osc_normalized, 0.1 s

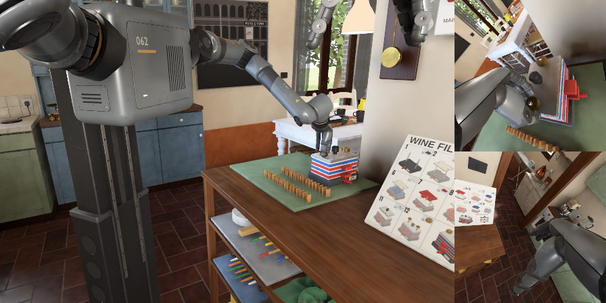R 554 -145 522, 0 0 -100, 100 0 0, 96, tips 17 -13 122, 29 106 123, 6 107 125, -18 107 121. L 437 577 142, -1 0 -100, -1 -100 0, 33, tips 17 -22 123, 26 -71 125, 6 -71 125, -15 -71 121. Base. Camera 569 -582 499, -42 86 -30, 90 43 -3

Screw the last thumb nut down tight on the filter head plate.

[0.000, 0.000, 0.000, 0.000, 0.000, 0.000, -1.00, 0.000, 0.000, 0.000, 0.000, 0.000, 0.000, 0.000, 0.000, 0.000, 0.000, 0.000, 0.000, -0.006, -0.001, 0.037, 0.000, 0.000, 0.000, 0.33, 0.000, 0.000, 0.000, 0.000, 0.000, 0.000, 0.000, 0.000, 0.000, 0.000, 0.000, 0.000, 0.000, 0.000, 0.000]
